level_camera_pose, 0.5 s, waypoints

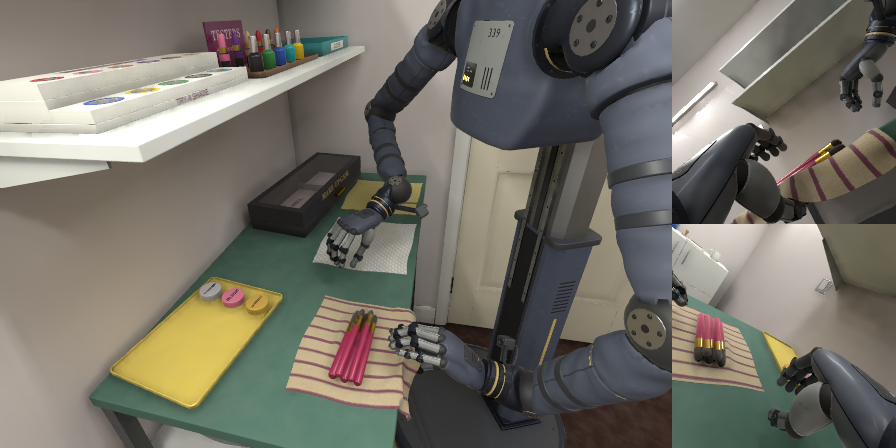R -2 499 684, -38 87 -32, -66 -50 -56, 29, tips 15 24 125, 21 69 125, 4 69 125, -13 69 122, -27 71 109. L 95 545 460, -90 34 26, 33 94 -10, 69, tips 15 -5 125, 21 -89 126, 4 -90 125, -13 -90 121, -28 -91 109. Base. Camera 1021, -3 50 87, 100 6 0
R499625421462587468434450444029t500500500i500500500m500500500r500500500l500500500 L524636365410534526533594490069t500500500i500500500m500500500r500500500l500500500 B500500500

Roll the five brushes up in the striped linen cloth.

R499625421462587468434450444030m500501500 L526631364412540526539591489068m500499500l500501500
